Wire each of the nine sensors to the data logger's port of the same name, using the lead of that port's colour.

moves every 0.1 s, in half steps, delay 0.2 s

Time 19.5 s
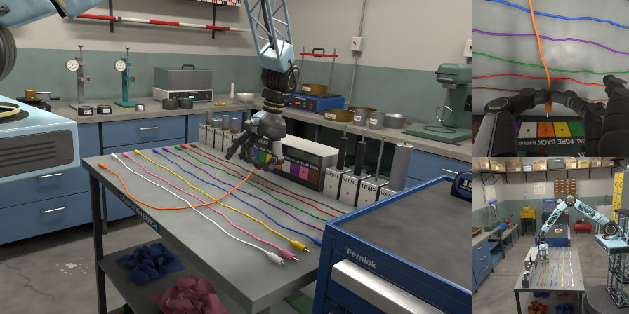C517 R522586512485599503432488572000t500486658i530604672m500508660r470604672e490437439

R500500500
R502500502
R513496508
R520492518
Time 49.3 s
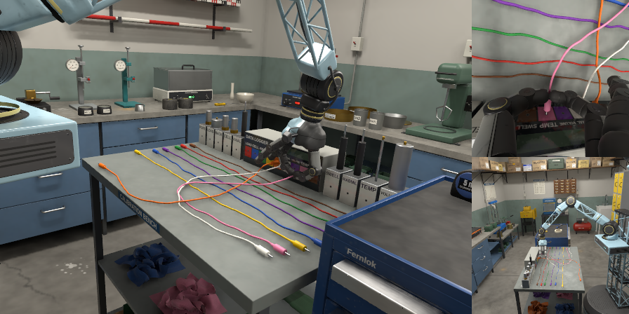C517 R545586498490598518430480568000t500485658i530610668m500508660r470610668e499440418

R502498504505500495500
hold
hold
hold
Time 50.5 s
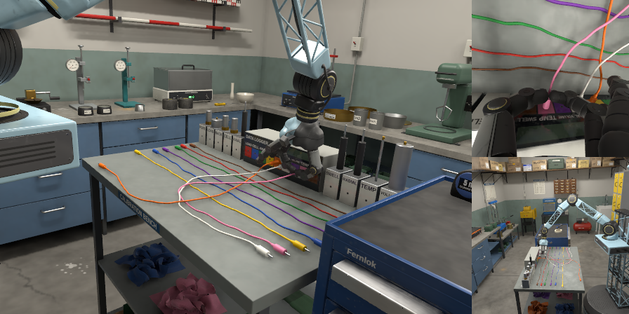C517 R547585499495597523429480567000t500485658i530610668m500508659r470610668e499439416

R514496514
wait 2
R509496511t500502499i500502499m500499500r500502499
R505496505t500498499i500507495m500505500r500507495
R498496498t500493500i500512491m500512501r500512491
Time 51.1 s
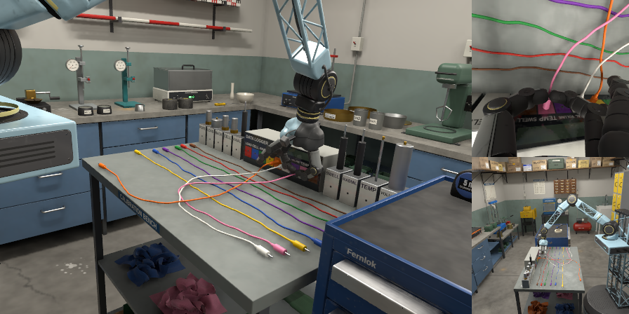C517 R547585499496597523429480567000t500485658i530610668m500508659r470611668e499439417

R489496491t500491500i500513490m500514501r500512490
R484496486t500491500
R482496486t500495500m500505500
R486488488t500498500
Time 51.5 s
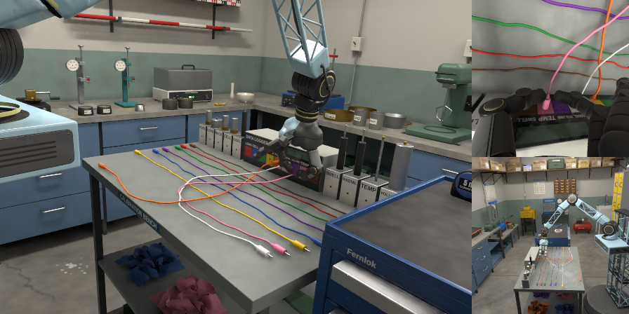C517 R545585498496597524428481567020t500477658i530624658m500520660r470623658e498437415

R486480488
R483470480498504500500
R482466470498512500500t500501500
R482470452496526500500
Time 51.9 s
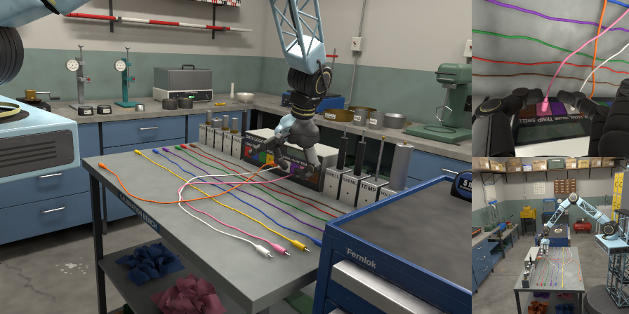C517 R542581495496597524429481568023t500475658i530625657m500522660r470624657e495432413

R486480433496538500500
R490490415494550503500
R492496404492560503500
R492498400493566505500
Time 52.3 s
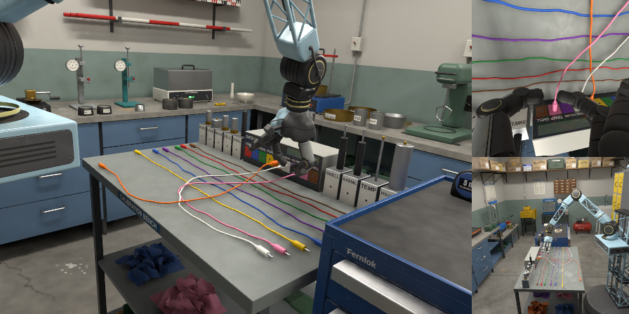C517 R539576481502598521449483584022t500476658i530625657m500522660r470624657e487422411

R492498400493566505500
R494498398493564505500
R494498400493564505500
R494500400493564507500
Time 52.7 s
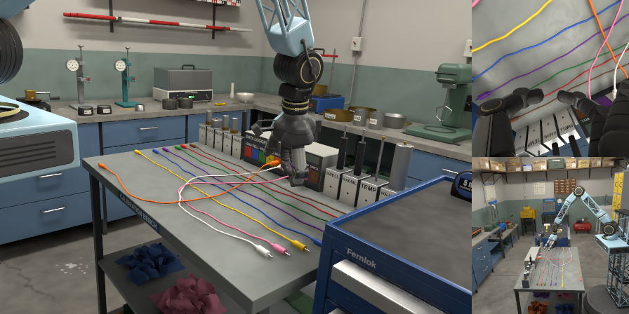C517 R538576460507599515495486599022t500476658i530625657m500522660r470624657e479414411

R494500398495564509500
R494500398497566508500
R494498400497564506500
R493498408497560506500
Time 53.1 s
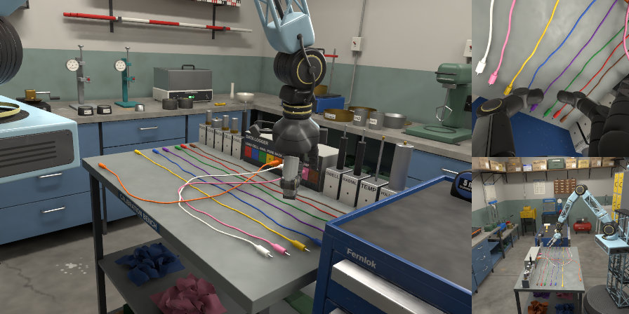C517 R537576439507599509542489590022t500476658i530625657m500522660r470624657e474410409

R496500418497552506500
R496500438499540506500
R497500460498526504500
R498500482
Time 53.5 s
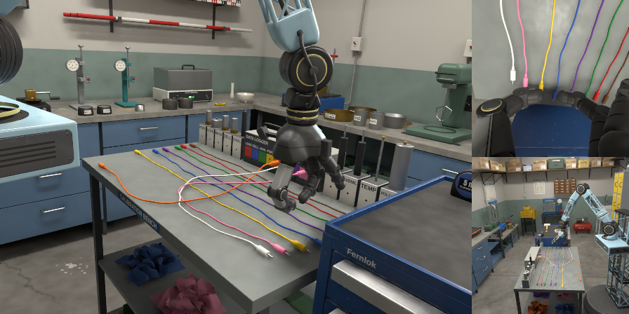C517 R535576421506600505573492567022t500476658i530625657m500522660r470624657e473408406

R499500494498502500500
hold
hold
R500514502500506500500
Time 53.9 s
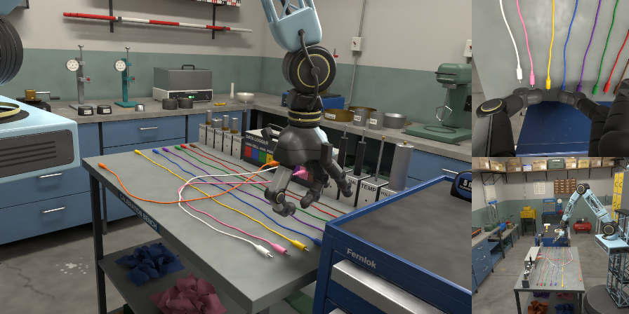C517 R535576419505600504577493563022t500476658i530625657m500522660r470624657e473408406

R500532504498514502500
R503554506497524504500
R503570508497530504500
R503572508496528502500
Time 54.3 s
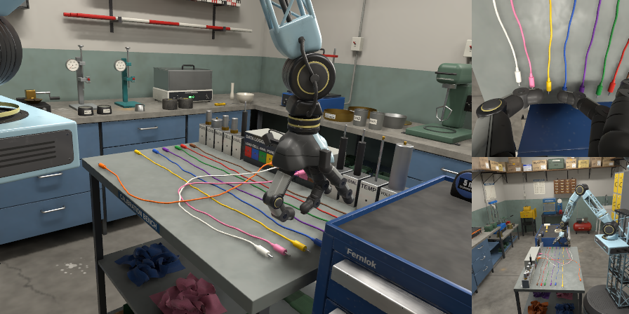C517 R535582419504600503583495556022t500476658i530625657m500522660r470624657e477412410

R503560506498522500500
R503536506500512500500
R502518504
hold
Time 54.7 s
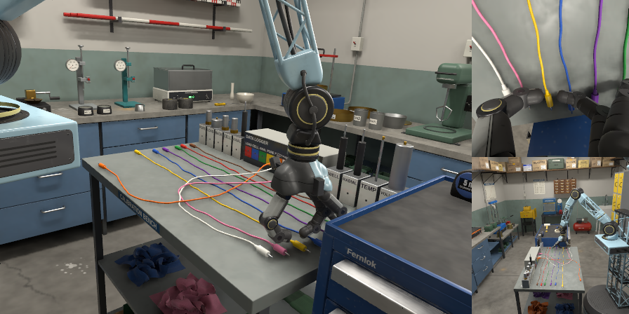C517 R536595421502600501591498542022t500476658i530625657m500522660r470624657e485421416

hold
R500500500
hold
hold
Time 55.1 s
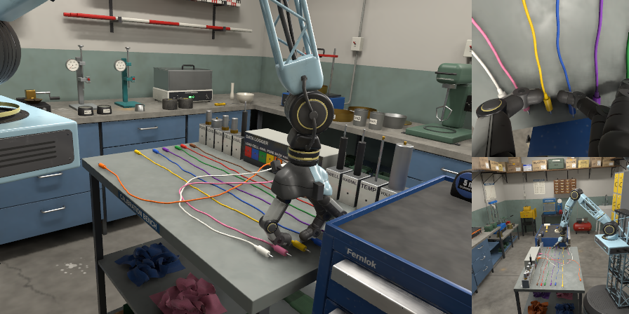C517 R536595421502600501591498542022t500476658i530625657m500522660r470624657e486422416

hold
hold
R498500498t500504500m500496500
R497500494t500505500m500495500
